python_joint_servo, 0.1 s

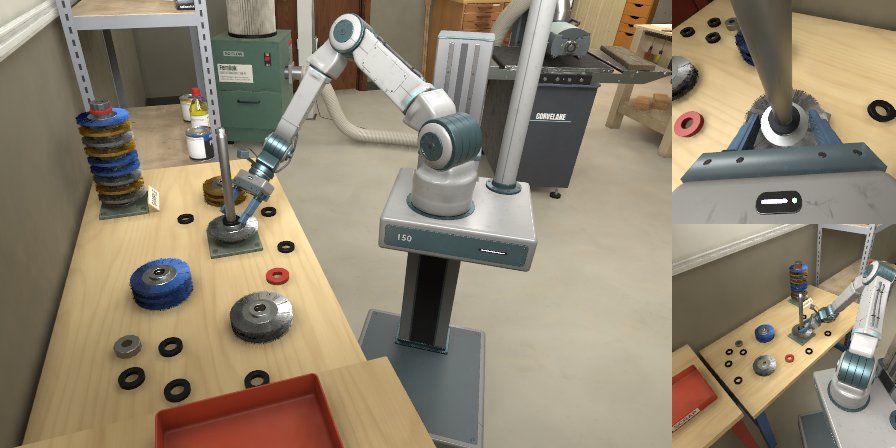R joints 128 58 33 108 62 26 37, 115 -539 83, 69 -33 -64, -43 -90 0, 70. Torso joints 508. Base. Camera 1102 27 730, -82 -23 -52, -28 96 1
arm.servo_j([2.228, 1.013, 0.569, 1.892, 1.084, 0.449, 0.642])
arm.gripper.move(0.070)
torso.move(0.508)
base.move(0.000, 0.000, 0.000)

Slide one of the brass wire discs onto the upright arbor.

arm.servo_j([2.290, 0.975, 0.556, 1.917, 1.109, 0.451, 0.644])
